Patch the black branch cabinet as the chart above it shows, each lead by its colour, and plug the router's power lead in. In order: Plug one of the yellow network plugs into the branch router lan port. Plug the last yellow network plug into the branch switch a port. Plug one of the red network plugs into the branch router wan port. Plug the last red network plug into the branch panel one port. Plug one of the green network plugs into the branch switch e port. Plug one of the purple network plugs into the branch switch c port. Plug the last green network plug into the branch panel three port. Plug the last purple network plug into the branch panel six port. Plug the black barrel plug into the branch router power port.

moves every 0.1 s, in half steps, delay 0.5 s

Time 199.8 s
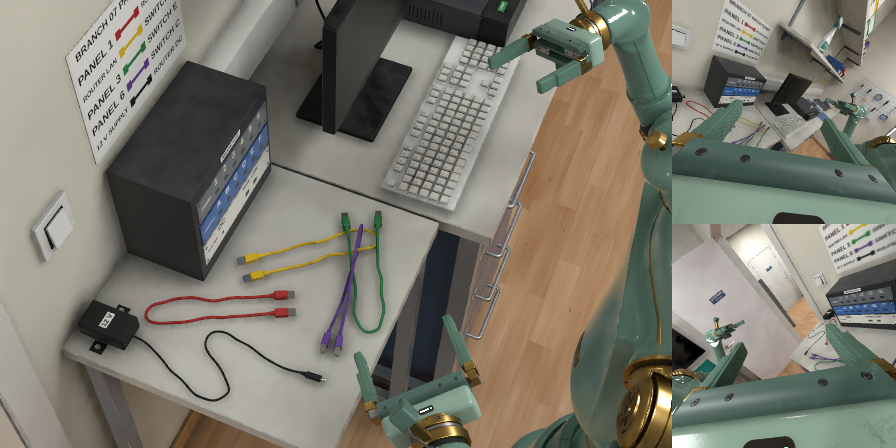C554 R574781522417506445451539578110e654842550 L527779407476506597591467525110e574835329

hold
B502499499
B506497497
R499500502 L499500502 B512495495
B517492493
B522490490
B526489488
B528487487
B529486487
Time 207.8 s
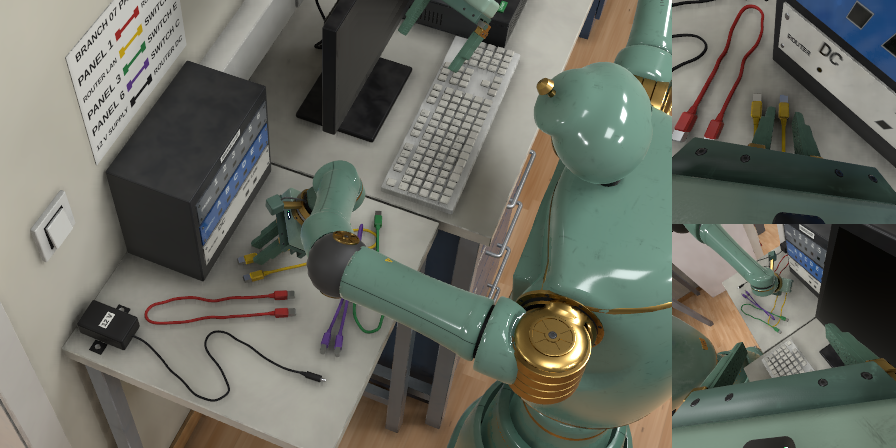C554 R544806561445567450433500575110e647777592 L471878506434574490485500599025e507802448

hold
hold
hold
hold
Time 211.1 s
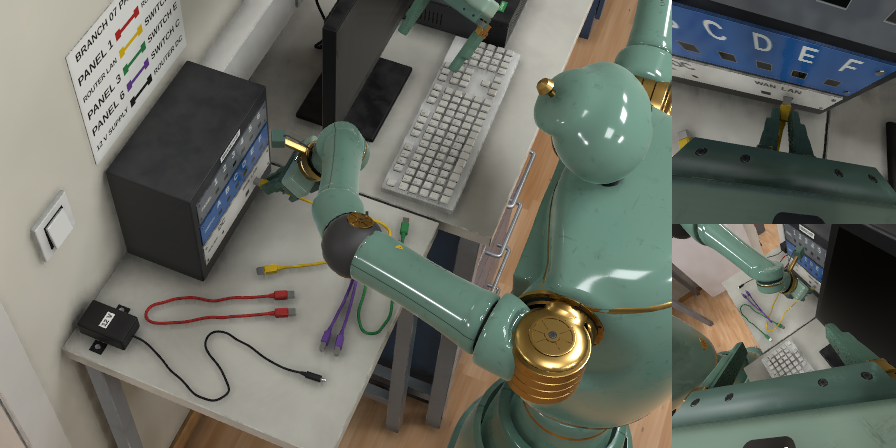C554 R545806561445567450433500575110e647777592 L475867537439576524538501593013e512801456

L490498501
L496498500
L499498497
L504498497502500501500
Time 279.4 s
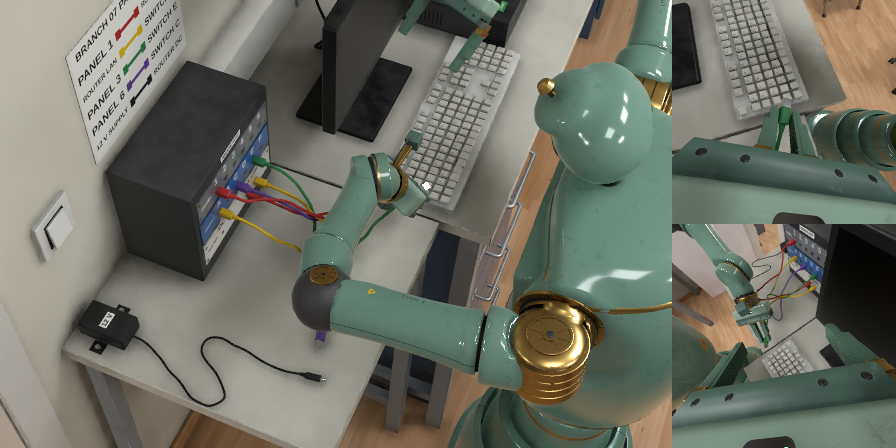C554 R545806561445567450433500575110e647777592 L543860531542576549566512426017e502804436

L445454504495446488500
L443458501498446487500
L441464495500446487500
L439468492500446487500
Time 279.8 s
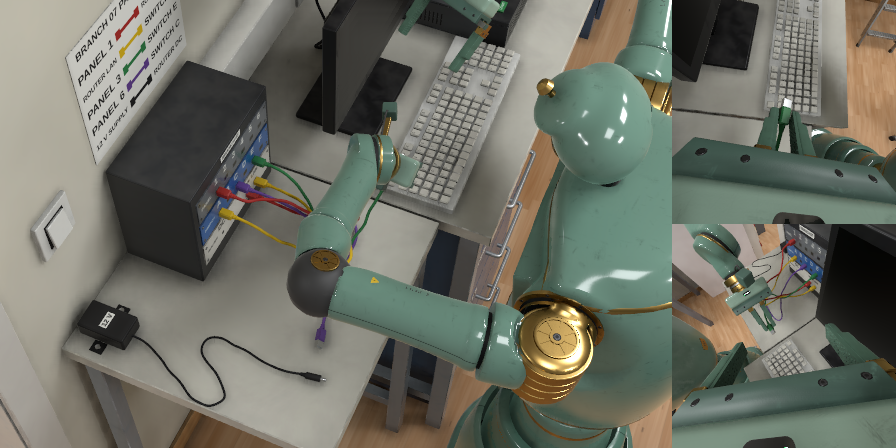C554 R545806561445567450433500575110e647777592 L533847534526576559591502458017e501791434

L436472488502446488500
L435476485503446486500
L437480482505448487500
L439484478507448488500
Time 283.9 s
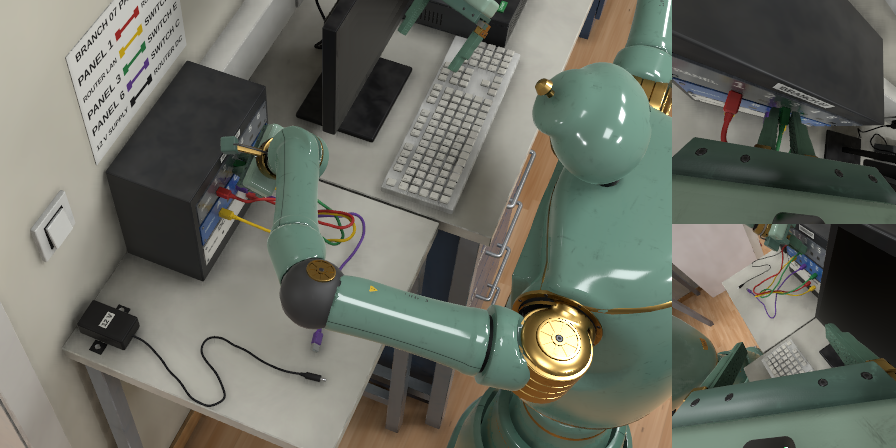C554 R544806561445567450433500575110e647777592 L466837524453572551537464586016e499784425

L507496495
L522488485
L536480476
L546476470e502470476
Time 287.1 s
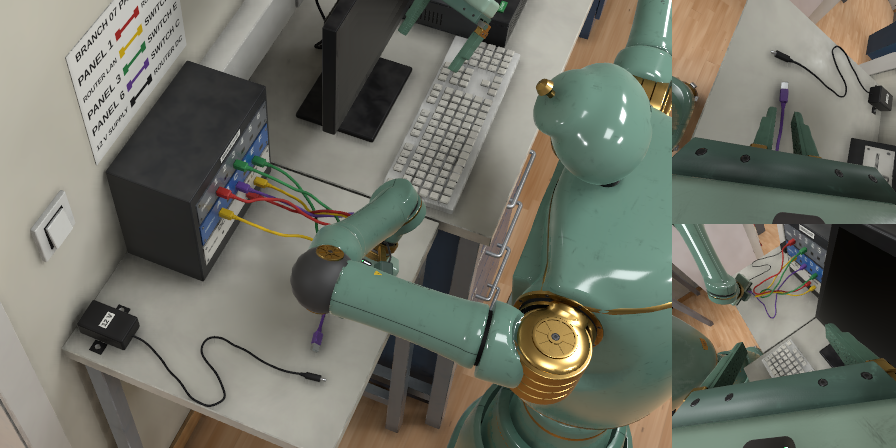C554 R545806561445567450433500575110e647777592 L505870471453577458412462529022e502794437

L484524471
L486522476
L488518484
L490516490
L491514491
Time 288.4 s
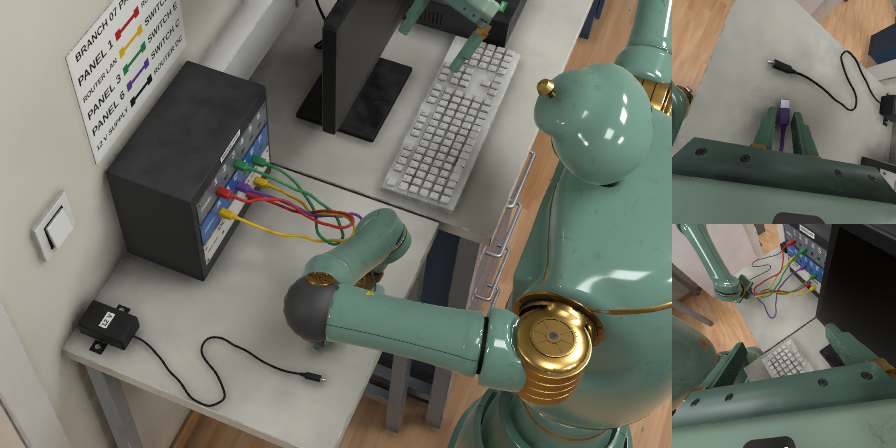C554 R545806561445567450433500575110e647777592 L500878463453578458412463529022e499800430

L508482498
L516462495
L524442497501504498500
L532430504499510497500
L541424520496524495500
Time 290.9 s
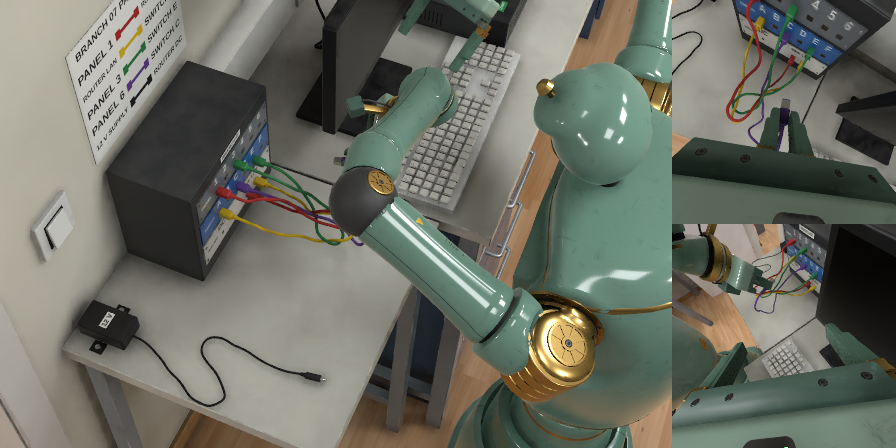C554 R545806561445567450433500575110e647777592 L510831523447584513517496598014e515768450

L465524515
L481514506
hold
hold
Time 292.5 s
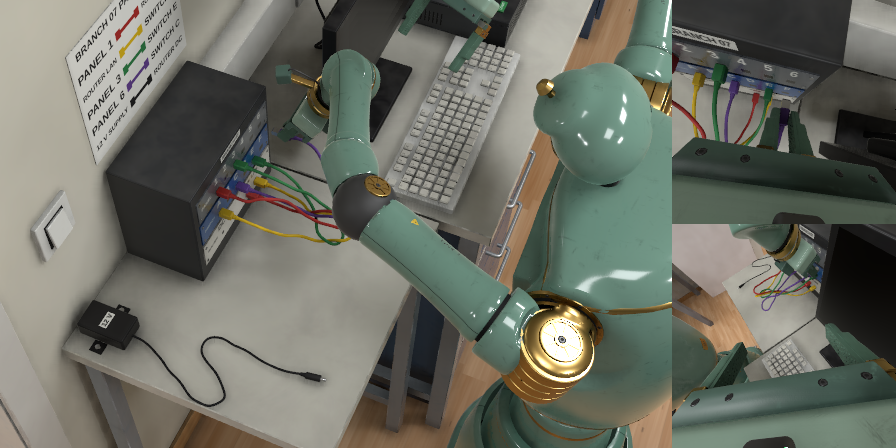C554 R545806561445567450433500575110e647777592 L484837542450584521540500592013e516781459

L485498508
L483500507
L480498507
L480498507
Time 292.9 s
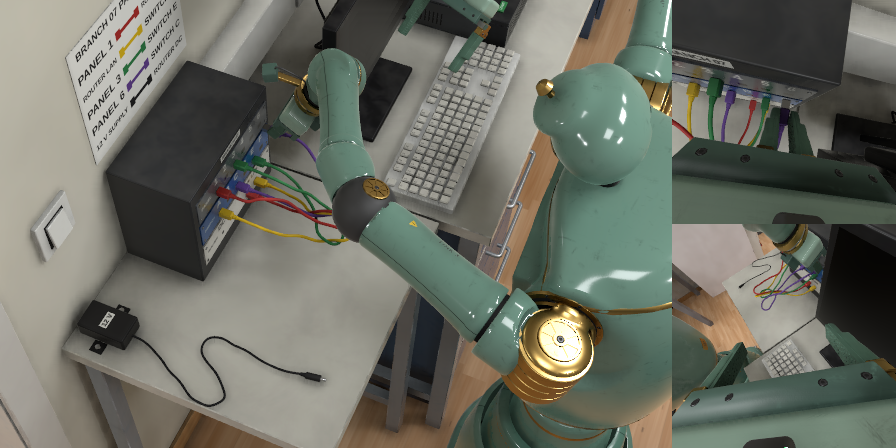C554 R544806561445567450433500575110e647777592 L480837544452585524541498591013e516784459

L481500506
L489500503
L495500502
L498500499
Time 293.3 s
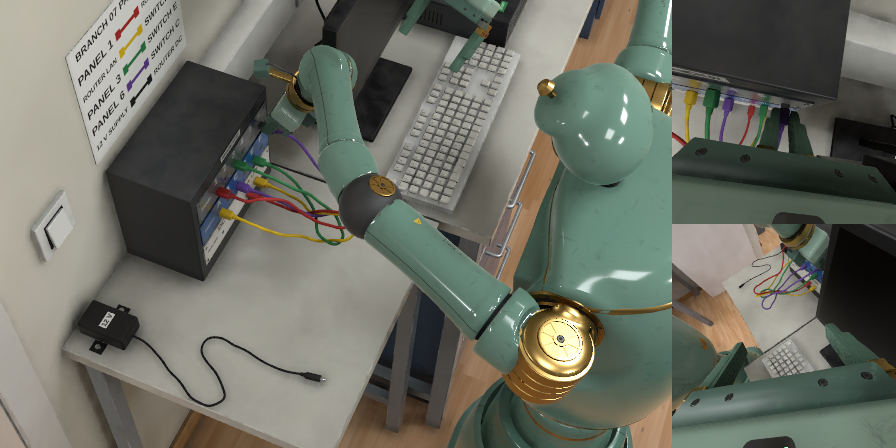C554 R545806561445567450433500575110e647777592 L477836546453585524541497591013e518786462

L504500497
L507500495
hold
hold
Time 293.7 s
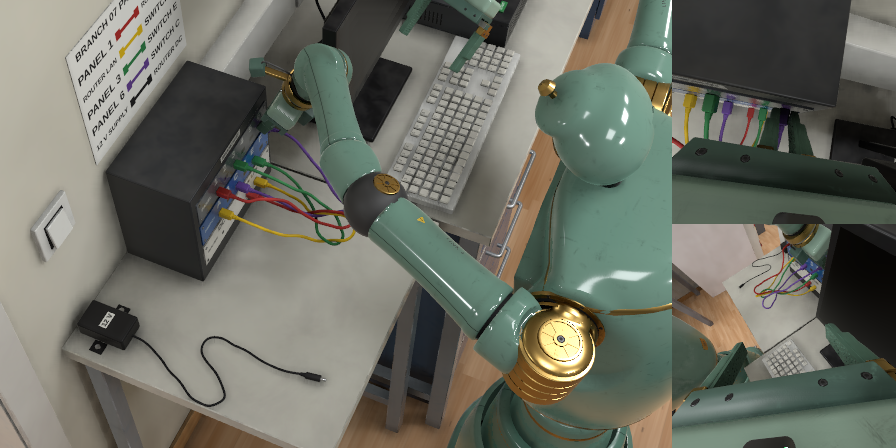C554 R545806561444567450433500575110e647777592 L476836546454585523541497591013e520786464

L506498497499500497514
L506498497499500497509
hold
L507488495
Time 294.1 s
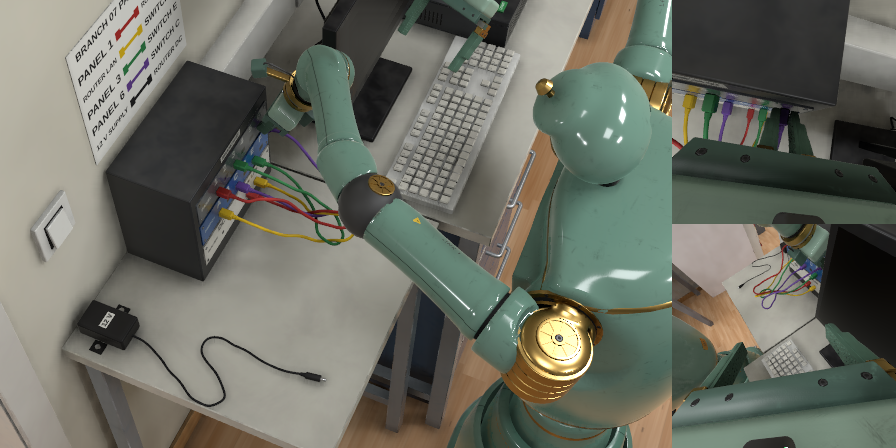C554 R544806561445567450433500575110e647777592 L476836546452584524542497591013e518786462

L516472491
L524464477500510500500
L531464460498524499500
L530478445498540499500
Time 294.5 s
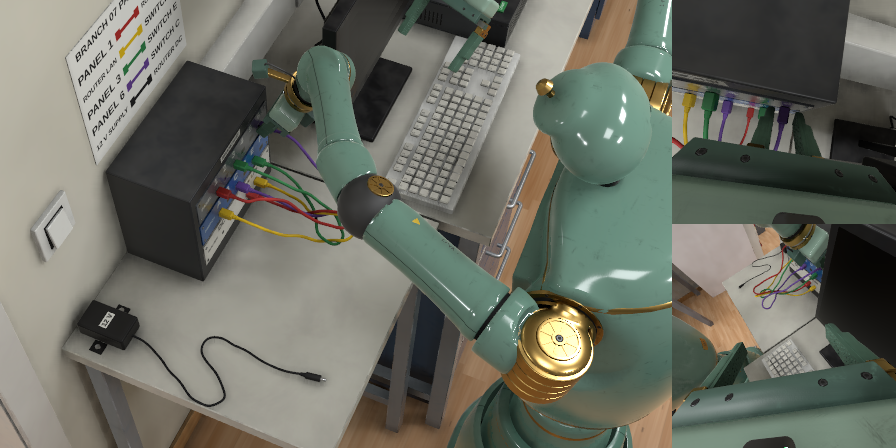C554 R544806561445567450433500575110e647777592 L476836546453585524542497591022e518785462

L527496437499552497500
L525508434499558497500
L524510431497560496500
L524510431496560498500
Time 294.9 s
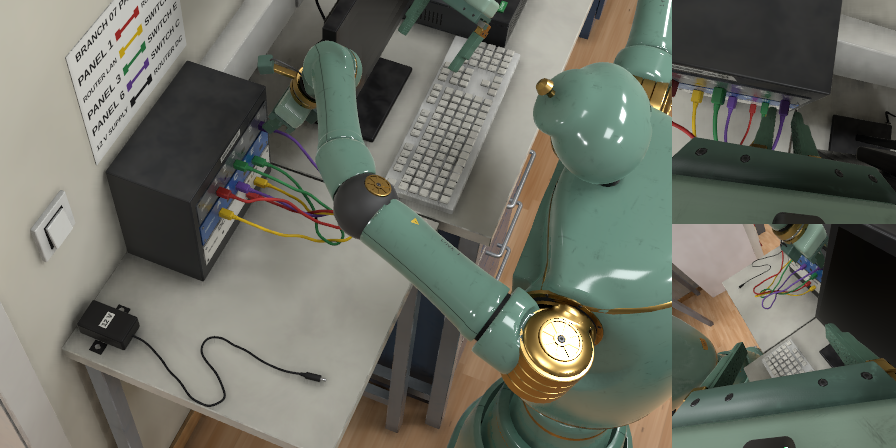C554 R545806561445567450433500575110e647777592 L480832543453585526544497590022e515781457

L525510432498560499500
L525512432499562497500
L522514430497562496500
L519514431498560499500
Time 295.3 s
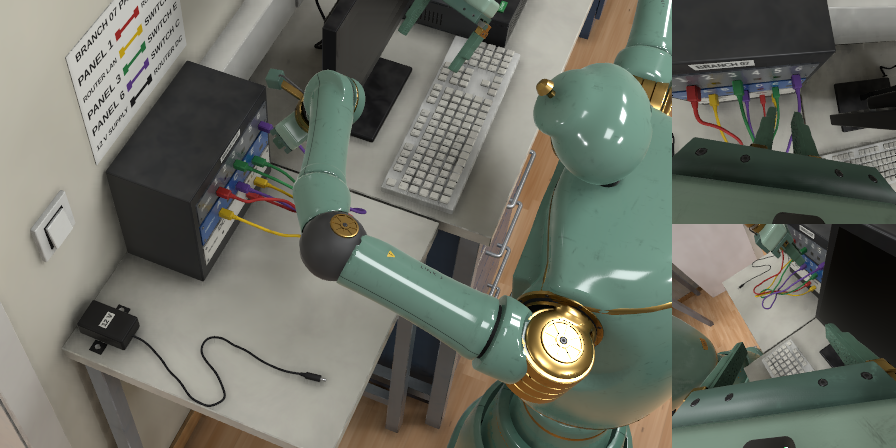C554 R544806561445567450433500575110e647777592 L486829531465585540573498568022e504777436

L517516432498560499500
L514518432499560497500
L511520433499560497500
L508522431498562499500
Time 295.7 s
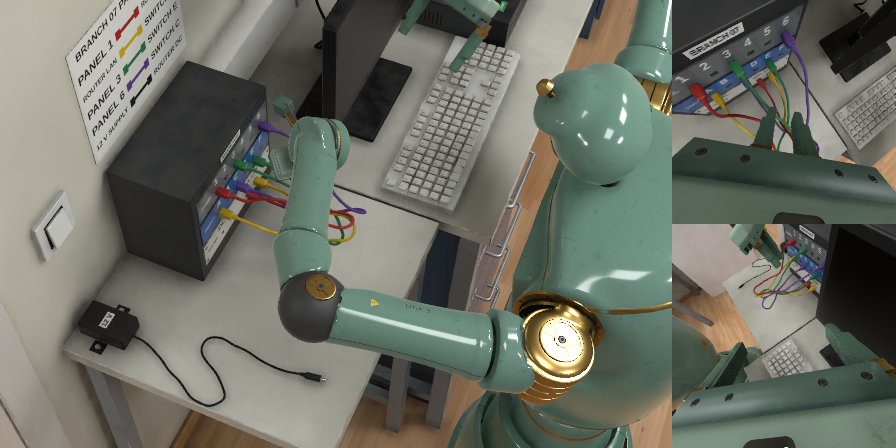C554 R545806561445567450433500575110e647777592 L491831516486585551596499529022e498781416

L505524432498562499500
L499526434498560499500
L497528435498560499500
L494530435498560499500
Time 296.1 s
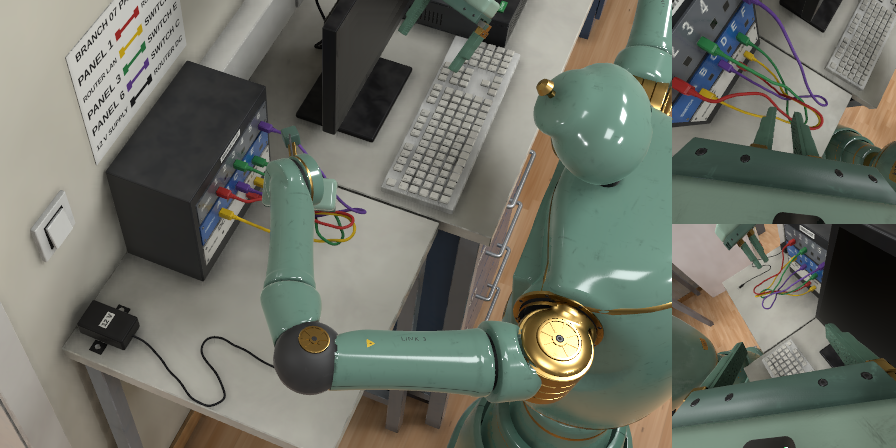C554 R545806561445567450433500575110e647777592 L494834501509585551599499484022e498786401

L490532435498560499500
L486532433498562499500
L483534434498562499500
L482536436500560500500
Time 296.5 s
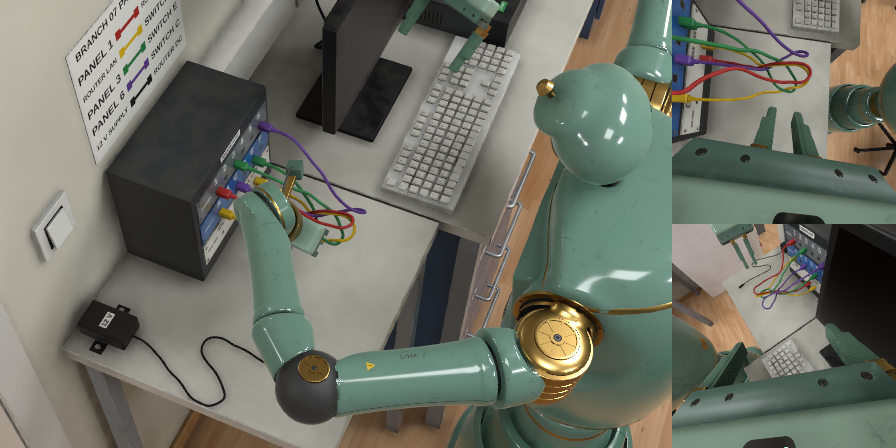C554 R545806561445567450433500575110e647777592 L495839486530586542582500442022e498790394

L481536438500560500500
L481538435497560501500
L482544436497560501500
L489554444500554500500
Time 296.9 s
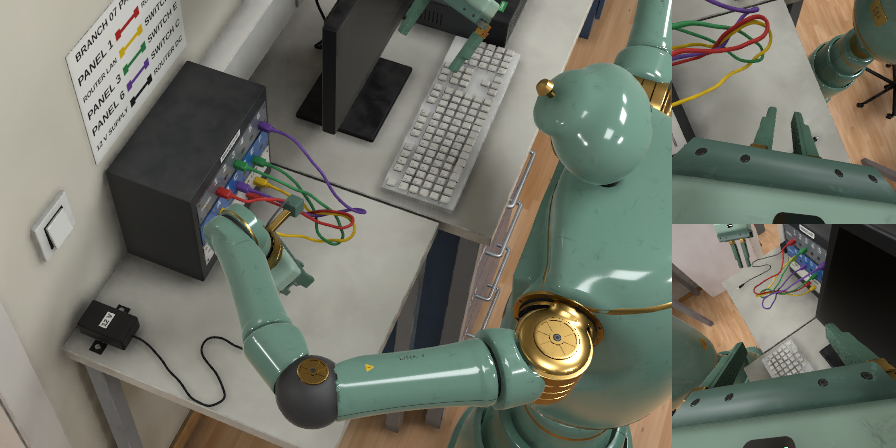C554 R545806561445567450433500575110e647777592 L493846472545586524548500412022e498791393

L498564453500542500500
L506560467499526502500
L510546482
L507526495500502500500
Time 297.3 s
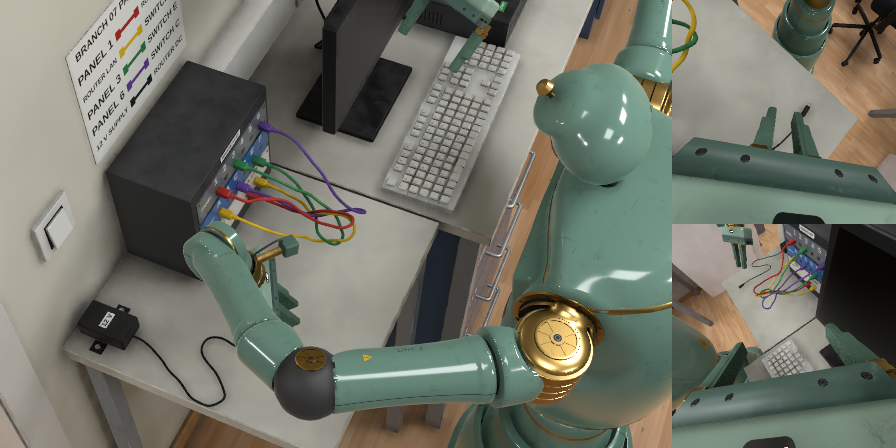C554 R544806561445567450433500575110e647777592 L489854458550586503505500400022e498791397

L503510499
hold
hold
hold
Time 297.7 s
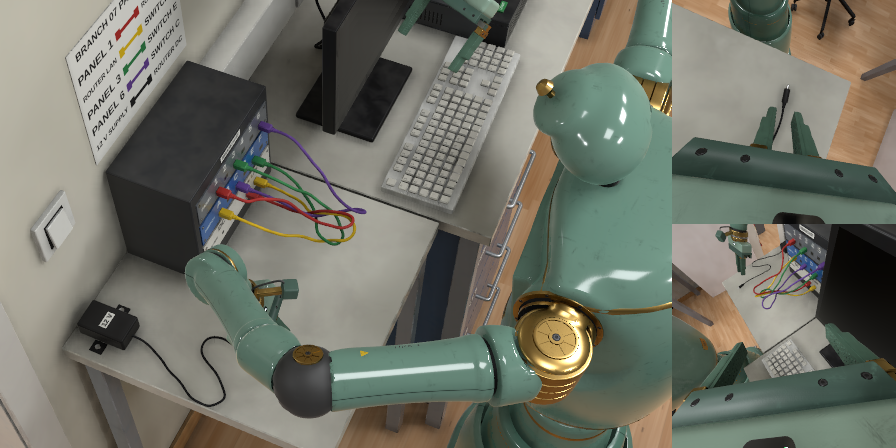C554 R544806561445567450433500575110e647777592 L488867449548587487474500403022e497794398

hold
L513508498
L523518494
L529524493500498500500
L532526492
L523524494
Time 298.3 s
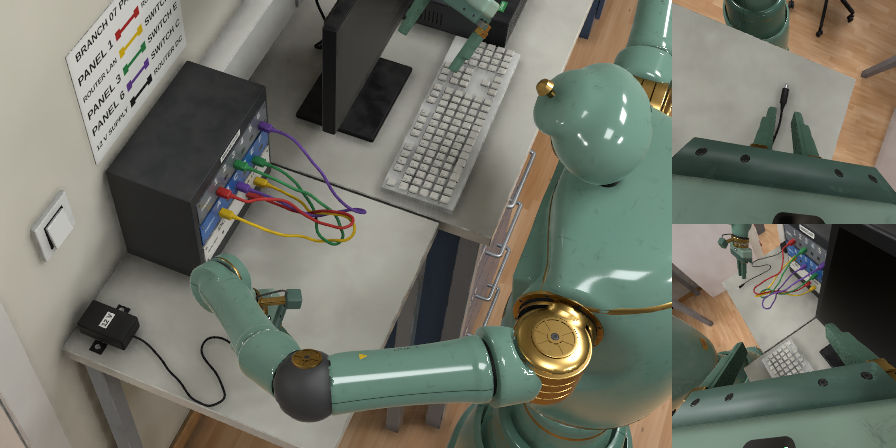C554 R545806561445567450433500575110e647777592 L489871448548587487473500404022e497796398

L516520495
L514518496
L511516497
hold
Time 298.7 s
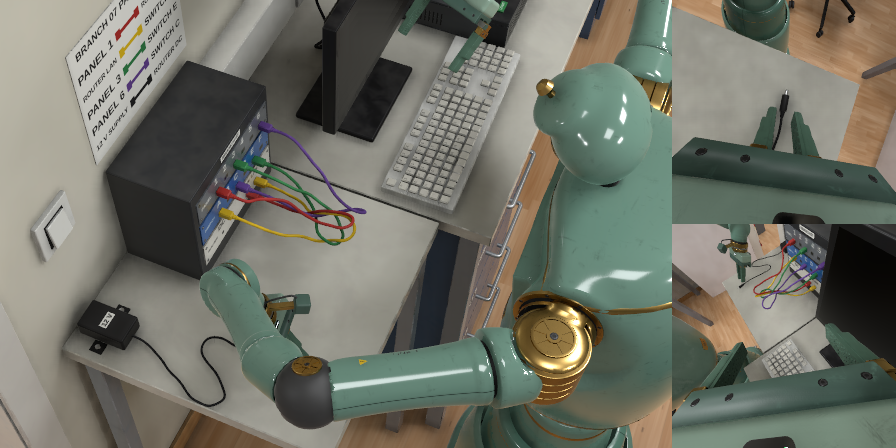C554 R545806561445567450433500575110e647777592 L493874447548587487474500404022e498798396

hold
L503504499500500500478
hold
hold
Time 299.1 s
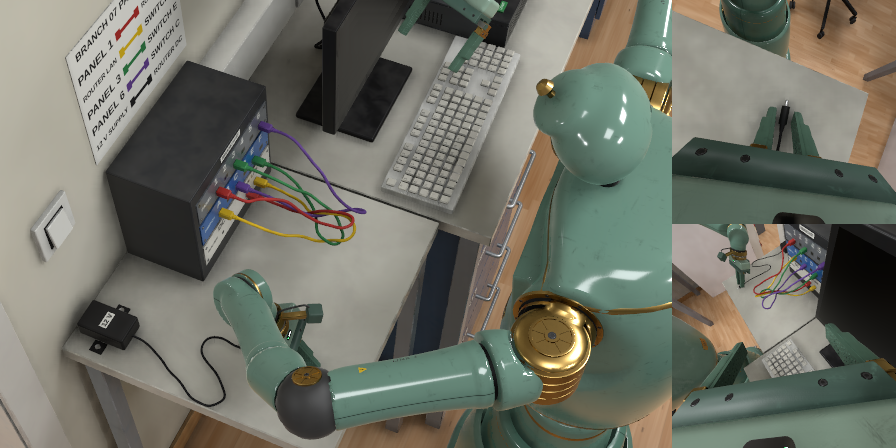C554 R544806561445567450433500575110e647777592 L497879446548586487474500403022e498801394

hold
hold
hold
L502484496
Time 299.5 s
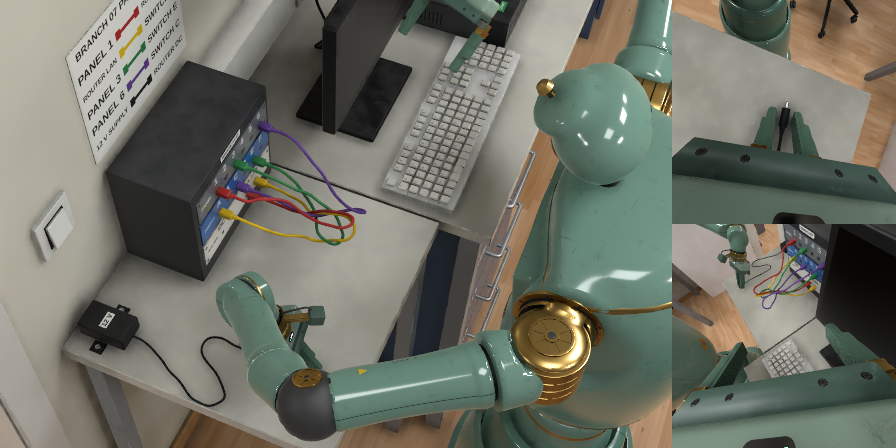C554 R545806561445567450433500575110e647777592 L498880446548587487474500403021e498801394

L503464499497496501500
L504450509495480502500
L506448519490464501500
L506462526487452500500
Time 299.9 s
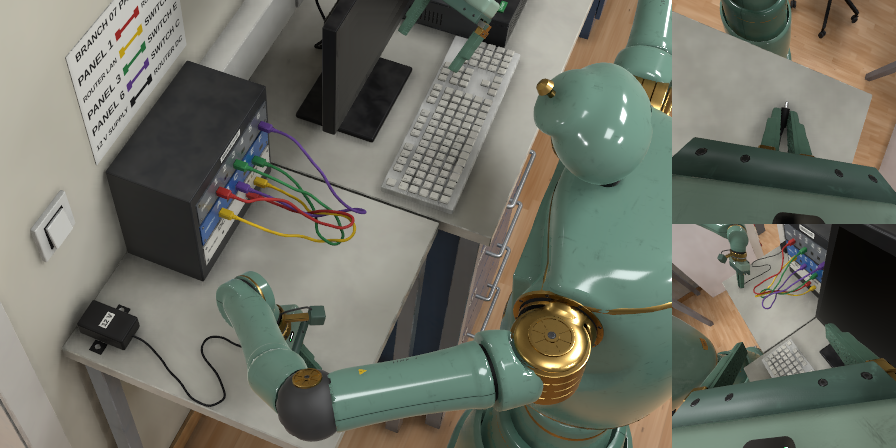C554 R545806561445567450433500575110e647777592 L498880446548587488474501403011e498801394

L507482529487446500500
L507494529487442500500
L508494527486442497500e502506492
L510494528487442495500
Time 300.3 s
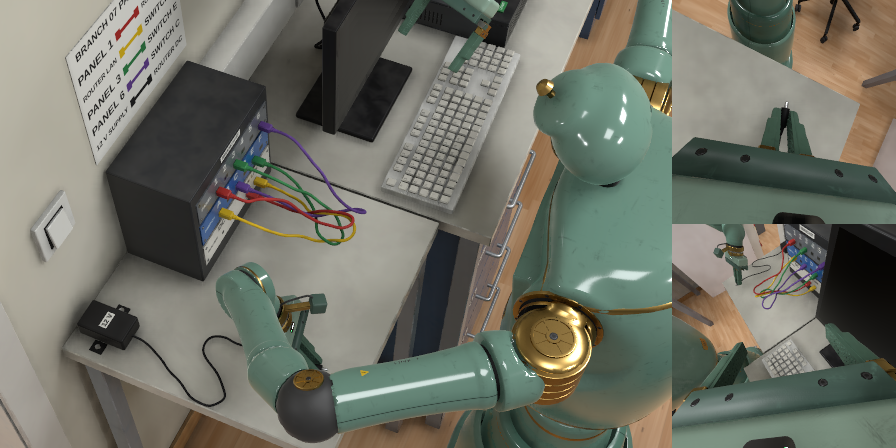C554 R545806561445567450433500575110e647777592 L499872447549587490484497401011e498798392

L506496531487444495500
L505496532488444493500
L503494531489442492500
L501496532489442492500
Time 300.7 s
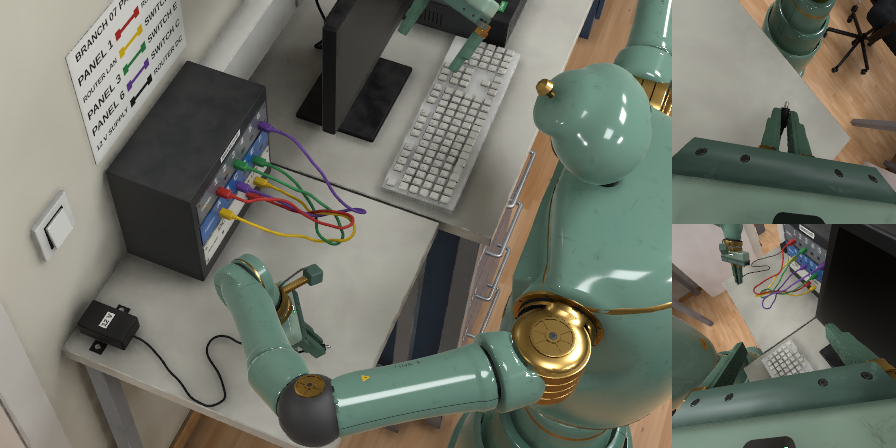C554 R544806561445567450433500575110e647777592 L500868454551586501525486404011e499798390

L497494535491442491500
L494494536492442489500
L492494536495442488500
L488496539496442486500
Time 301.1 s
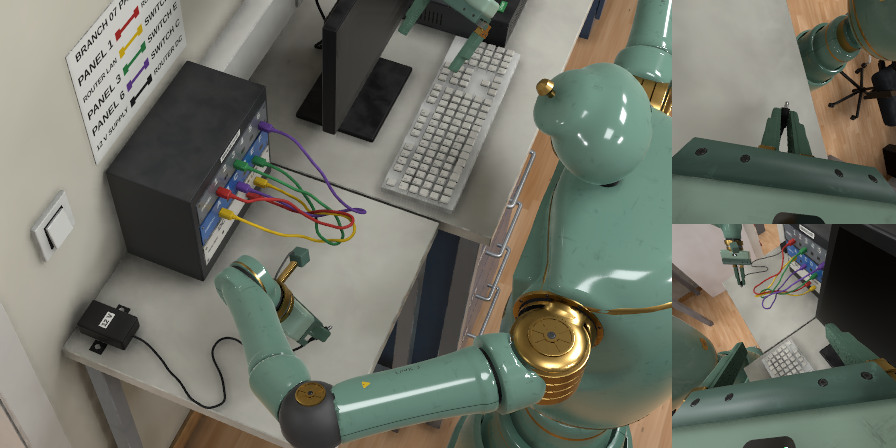C554 R544806561445567450433500575110e647777592 L501867461553584515562474426011e499800389

L485494540496444486500
L480494541499442486500e504508493
L477494542500442487500
L474496543502442488500
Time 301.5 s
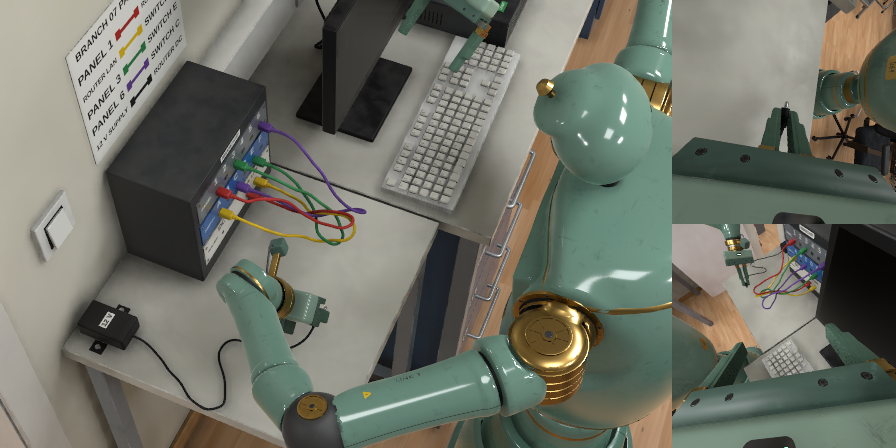C554 R545806561445567450433500575110e647777592 L500866468550581532584464461011e500804387

L472494544502442488500
L467494544505442487500
L465494547507442488500
L464494546508442489500
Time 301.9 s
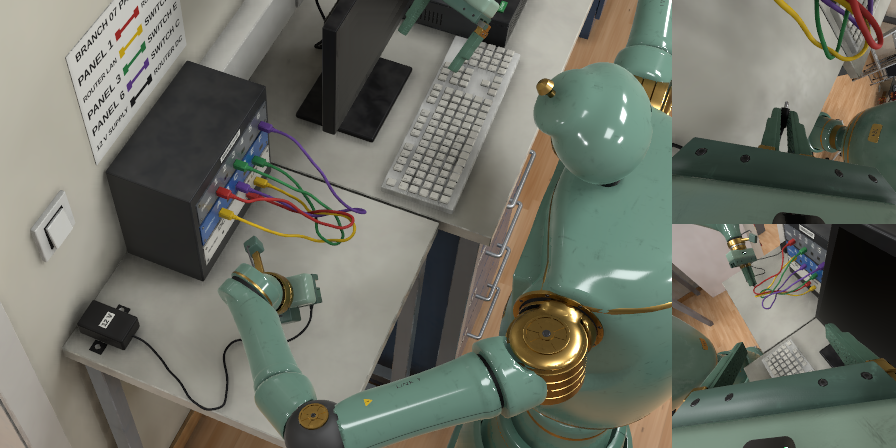C554 R544806561445567450433500575110e647777592 L496865477541577550588453500011e501806385

L462494545510442490500
L460494544509442491500
L460496544511444492500
L458504543512448495500
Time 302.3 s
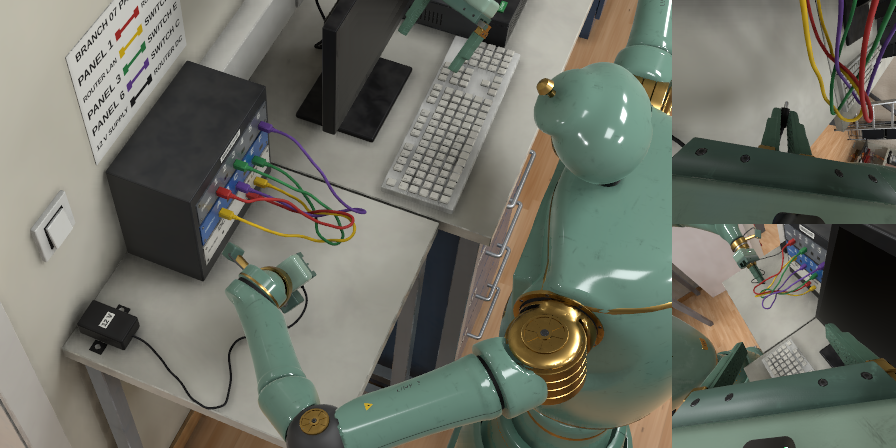C554 R544806561445567450433500575110e647777592 L489864487523572566574443535011e501809385

L453514541511456497500e496524537
L459522530507472499500e498524533
L471524516503486499500
L485516506
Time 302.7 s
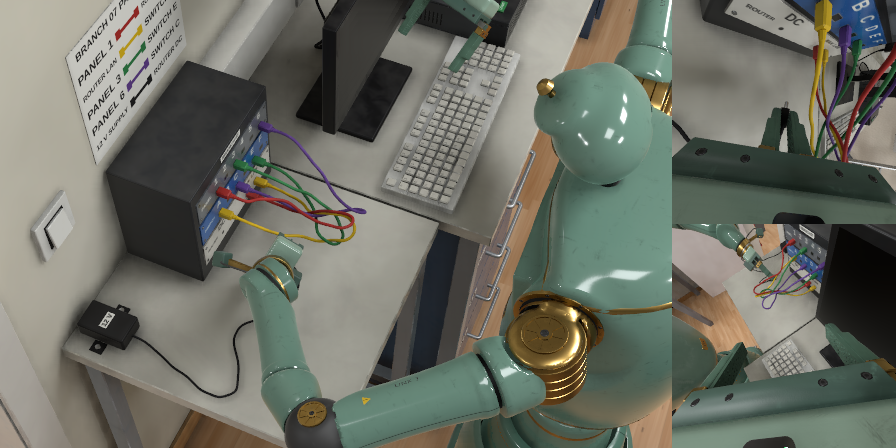C554 R544806561445567450433500575110e647777592 L480863497498566575548435559011e501809387

hold
hold
hold
L489498503501504503500
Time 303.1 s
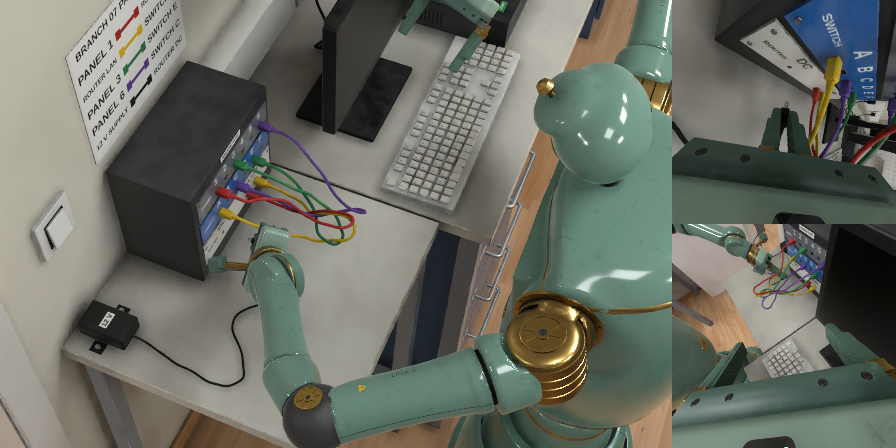C554 R544806561445567450433500575110e647777592 L471866505480561576529429564011e500813394

L478496506503506504500
L476498507
L476500507
L477498508
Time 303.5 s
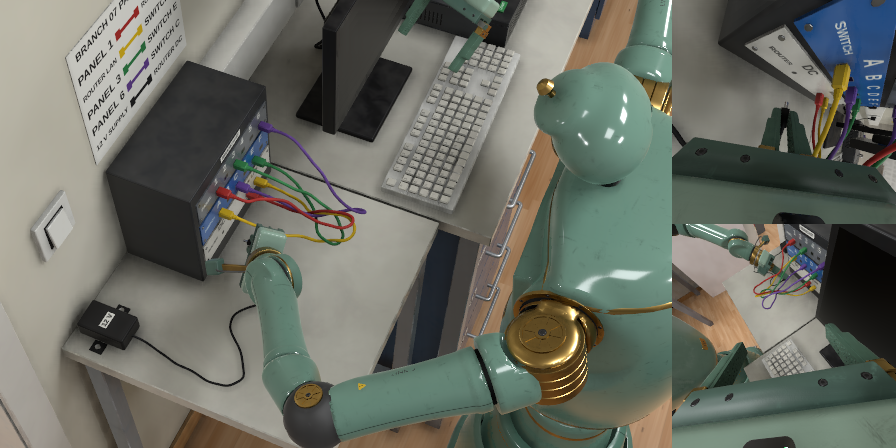C554 R545806561445567450433500575110e647777592 L470867505479561576528429565011e500814396

L479496509
L479498509
L480498507
L481498506
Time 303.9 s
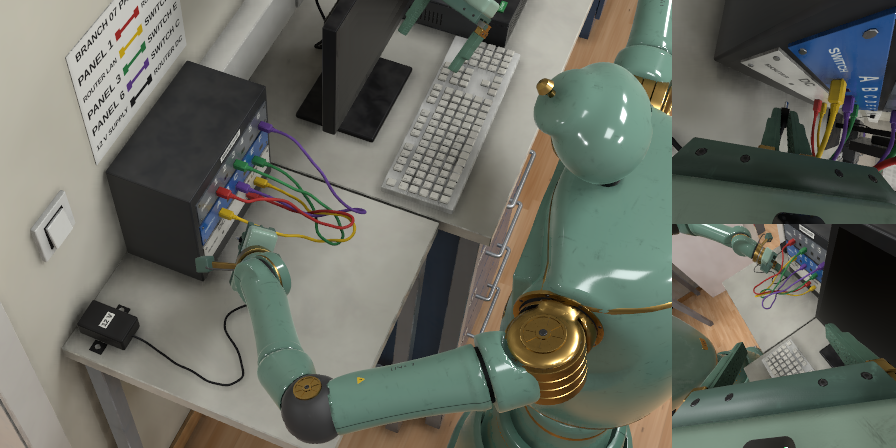C554 R544806561445567450433500575110e647777592 L466867506480560577530429563011e499813398

L483502507
L480502507
L477502508
L478502506
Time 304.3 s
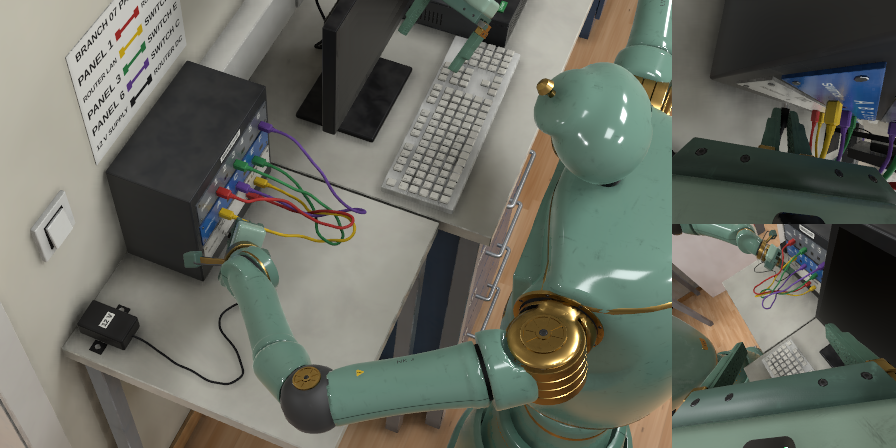C554 R544806561445567450433500575110e647777592 L461867509480560577531429563011e499813402

hold
L486502504
L493502501e498490499
L496502498e496490498
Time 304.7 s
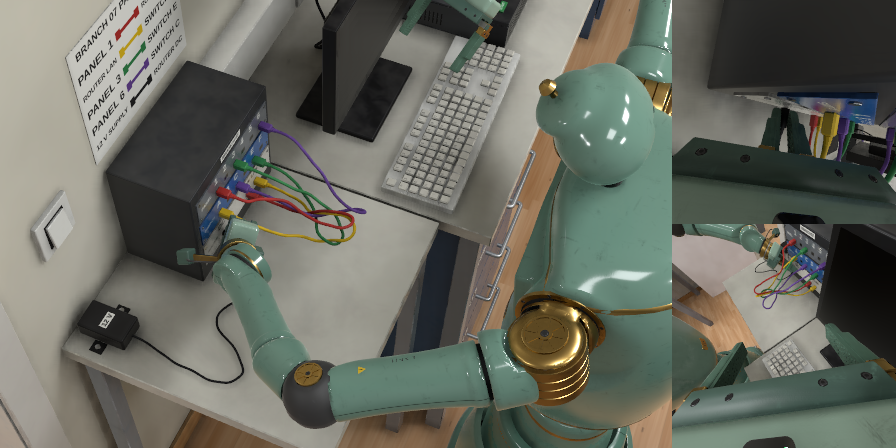C554 R545806561444567450433500575110e647777592 L459867510481560578531429563011e499814404

L499502497
L501502498
hold
hold
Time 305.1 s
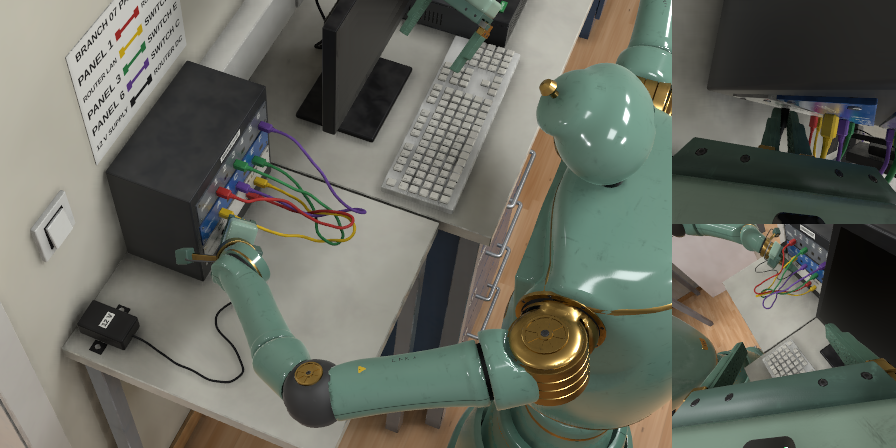C554 R545806561444567450433500575110e647777592 L459867510481560578530428563011e499815405

L504502497
L506502494
L507502495
hold
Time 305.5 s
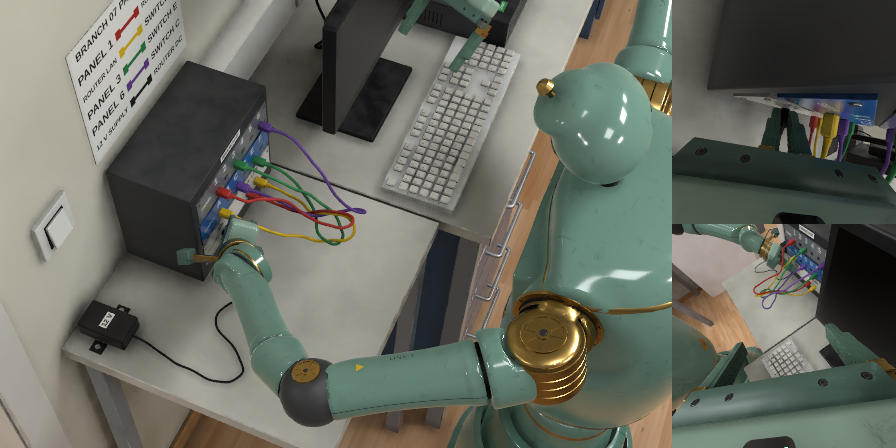C554 R545806561445567450433500575110e647777592 L459867510480560578531429563011e498813404

hold
L507502495498500499514
L507502495498500499511
hold
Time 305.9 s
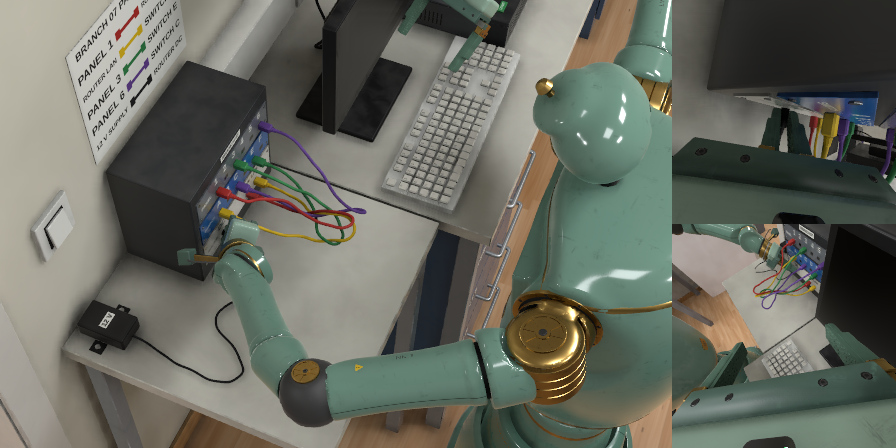C554 R544806561445567450433500575110e647777592 L459867510480559578531428563011e498813404

hold
L501498498
L504488484
L505474469
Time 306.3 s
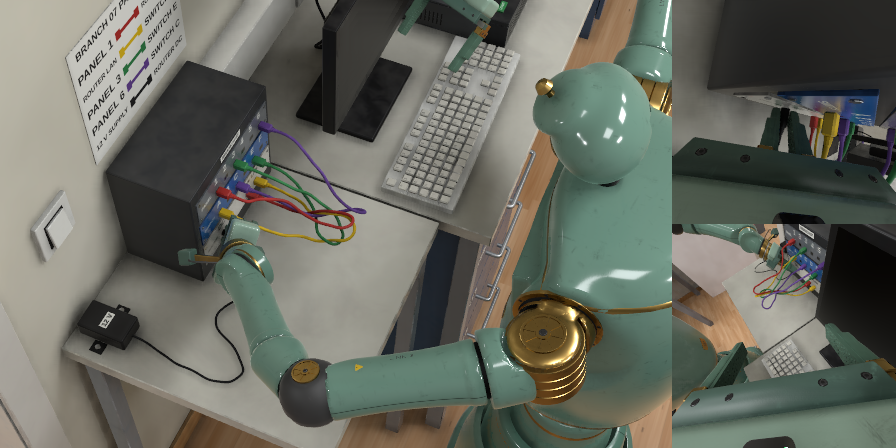C554 R544806561445567450433500575110e647777592 L459867509479560577531429563023e498813404

L494458456495500502500
L485448448488500505538
L505448441482502508500
L533452434478502511500
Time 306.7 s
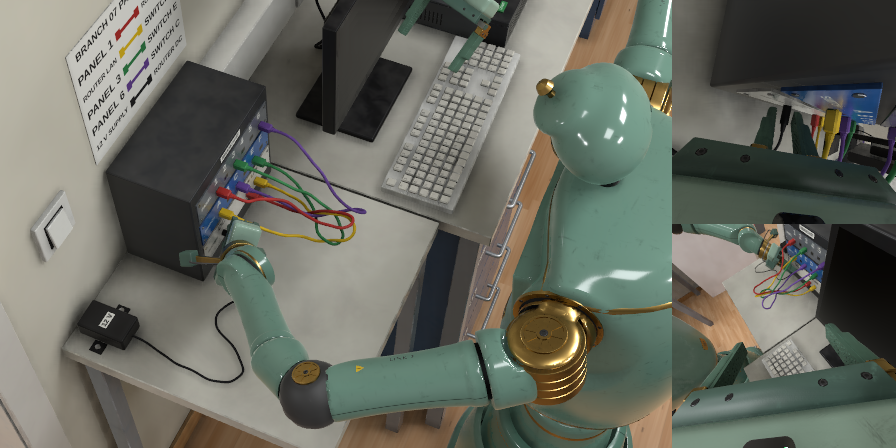C554 R544806561445567450433500575110e647777592 L459867509480560577531429563022e498813403

L554460434481500510500
L561470442485500506500e516460445
L552482458489500503500e513472464
L538490473
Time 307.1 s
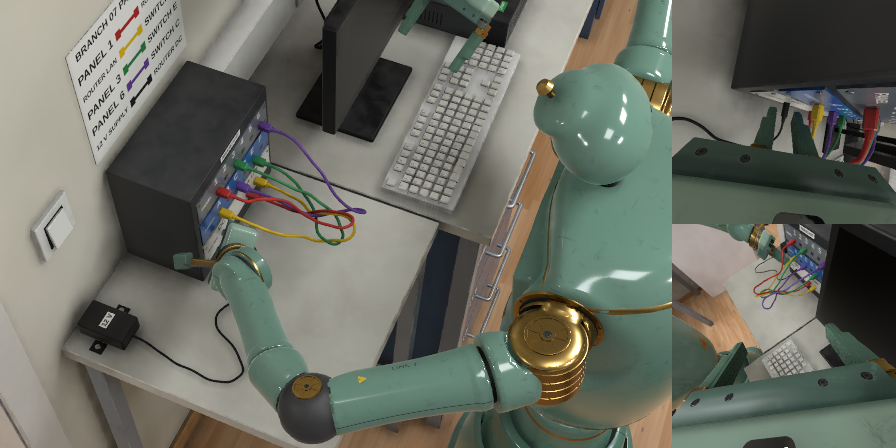C554 R544806561445567450433500575110e647777592 L458858498478564574533434567036e498806395

L519494485497500501500
hold
L502500501
hold
